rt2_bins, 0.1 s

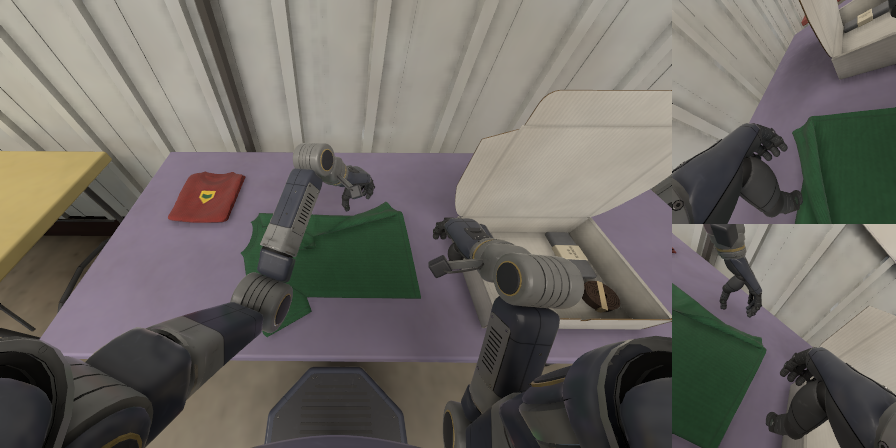R 393 -239 147, 21 -1 -98, 98 -1 21, 55, tips 15 12 124, 21 82 125, 4 82 125, -12 82 122, -27 84 109. L 591 -63 96, 5 -5 -100, -63 78 -7, 60, tips 15 -9 124, 21 -84 125, 4 -84 125, -13 -84 122, -28 -87 109. Base. Camera 108 -1 611, 61 0 -79, 0 -100 0

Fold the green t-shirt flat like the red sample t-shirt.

0 128 128 128 128 128 128 109 128 128 128 128 128 128 128 128 128 128 128 128 128 128 128 132 121 125 129 129 124 96 128 128 128 128 128 128 128 128 128 128 128 128 128 128 128 128 128 128
